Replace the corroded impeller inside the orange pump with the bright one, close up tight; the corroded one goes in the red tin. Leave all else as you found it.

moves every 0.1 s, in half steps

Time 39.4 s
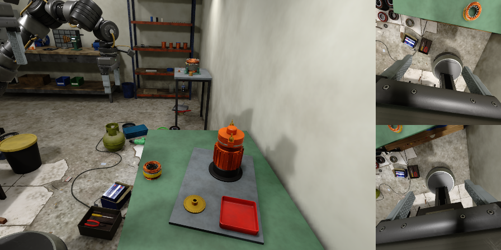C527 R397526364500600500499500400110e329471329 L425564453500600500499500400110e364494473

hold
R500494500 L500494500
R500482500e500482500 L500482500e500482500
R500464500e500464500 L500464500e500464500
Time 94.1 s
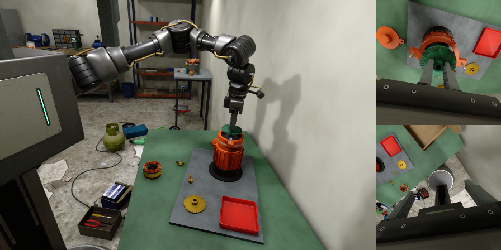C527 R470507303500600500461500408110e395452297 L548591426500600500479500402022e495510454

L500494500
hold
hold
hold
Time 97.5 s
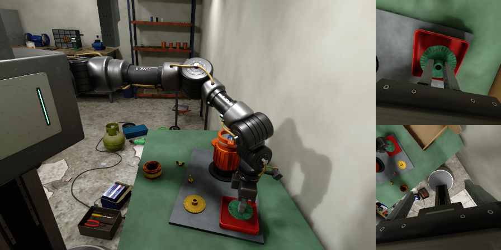C527 R471507303500600500461500408110e395451297 L549633365500600500479500402022e509538404

L498530499
L498536499
L500534500
L500522500
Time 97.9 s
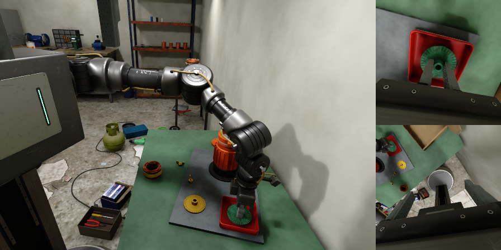C527 R471507303500600500461500408110e395451297 L549639365500600500479500402022e509542403

L500512500
hold
hold
hold
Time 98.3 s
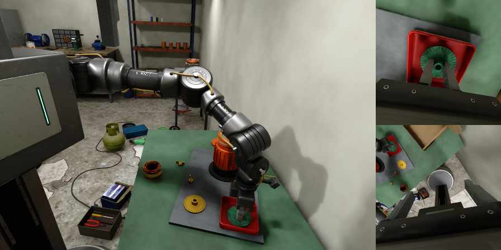C527 R470507303500600500461500408110e395451297 L549641365500600500479500402022e508544402

hold
L500502500500500500510
hold
hold
hold
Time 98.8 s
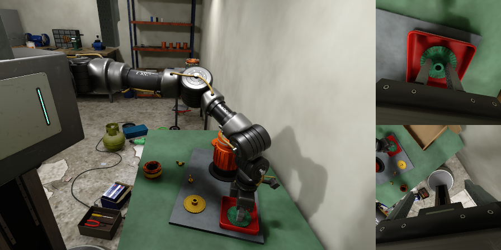C527 R471507303500600500461500408110e395451297 L549641365500600500479500402032e508544402

L499488502
L499468502
L488446504500502500512
L466430509500504500500
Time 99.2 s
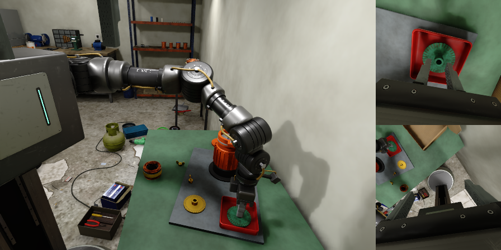C527 R471507303500600500461500408110e395451297 L548635365500600500478500402032e509540404

L436438519500508500500
L408460530500512500500
L390484537500514500500
L384496539500516500500e495488577
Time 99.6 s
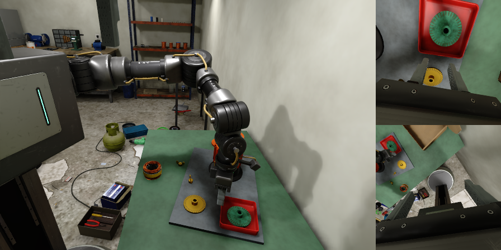C527 R470507303500600500461500408110e395451297 L531627371501600500471500404044e509533420

L392504534499514502500e494492560
L404514530501512503500
L429524524501508503500
L453536515
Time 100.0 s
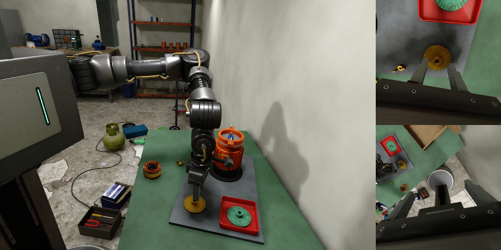C527 R470507303500600500461500408110e395451297 L514630376500600500464500407044e508533430

L477532507500502500500
L491520504
hold
hold
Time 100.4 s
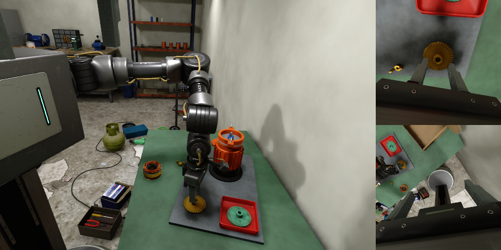C527 R471507303500600500461500408110e395451297 L512634377501600500464500407044e508536430

hold
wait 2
L502500501
hold
hold
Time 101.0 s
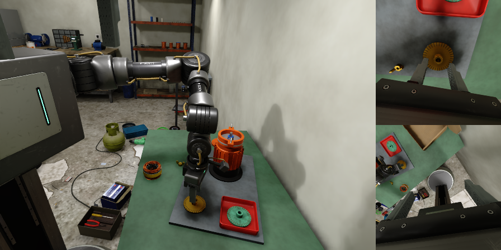C527 R470507303500600500461500408110e395451297 L512634377500600500464500407044e508536430

L500500500
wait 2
L500512500
L502526501
L502536501
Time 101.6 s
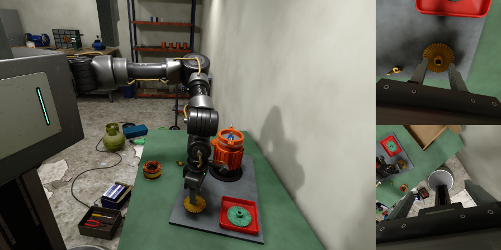C527 R470507303500600500461500408110e395451297 L512636377500600500464500407044e508537430

L502536501
L500528500
L500518500
hold
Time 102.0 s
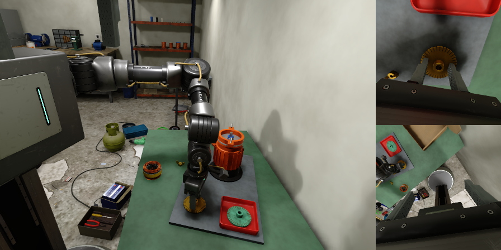C527 R471507303500600500461500408110e395451297 L513642377500600500464500407044e508541429

hold
L498500499
L500500500500500500460
L500500500500500500460
L500500500500500500460
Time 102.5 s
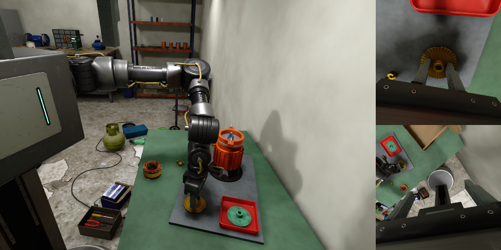C527 R470507303500600500461500408110e395451297 L513642377500600500464500407028e508542429

L500500500500500500465
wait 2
L500496500
L500490500
L498480499
